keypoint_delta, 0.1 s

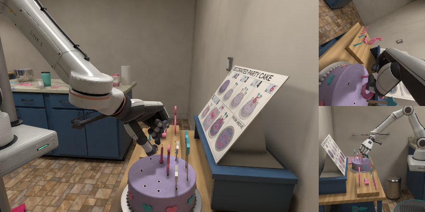R 4 291 524, 54 84 -2, 23 -12 97, 6, tips 24 47 155, 25 87 157, 9 62 105, -14 57 94, -30 55 84. Camera 1306, 1 28 96, 100 -2 0

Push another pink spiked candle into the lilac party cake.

R488486519493502485499503493t501499500i500500500m500500500r500500500l500500499
